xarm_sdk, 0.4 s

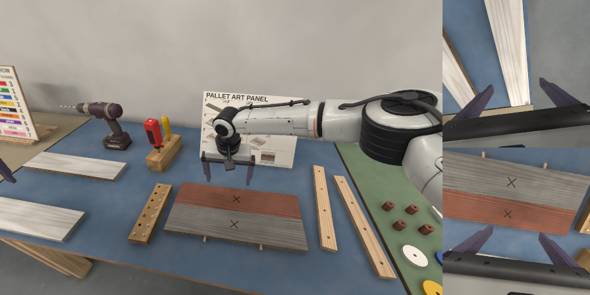R 562 -25 87, 13 -3 -99, 13 99 -1, 128. L 471 717 113, 5 25 -97, -98 18 0, 128. Base. Head 0 40. Camera 155 0 575, 77 0 -64, 0 -100 0
right.set_servo_cartesian([561.7, -24.8, 86.8, -179.4, 7.8, 172.5])
right.set_gripper_position(848)
left.set_servo_cartesian([471.0, 717.4, 112.9, -179.8, 15.0, -100.1])
left.set_gripper_position(848)
base.move(0.0, 0.0, 0.0)
head.move(-0.1, 40.0)

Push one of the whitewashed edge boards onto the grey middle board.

left.set_servo_cartesian([467.5, 694.2, 56.1, -179.8, 15.0, -100.1])
left.set_gripper_position(788)
